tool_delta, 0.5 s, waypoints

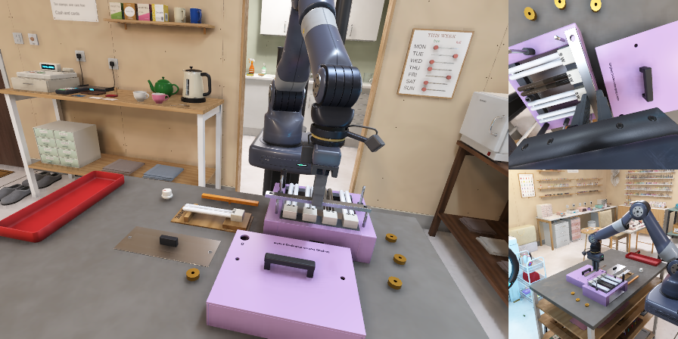R 148 277 523, -1 100 1, -19 1 -98, 15. Base. Camera 1290, 2 39 92, 100 -6 0

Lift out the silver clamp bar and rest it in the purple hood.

R471563565499500500493 B500500500
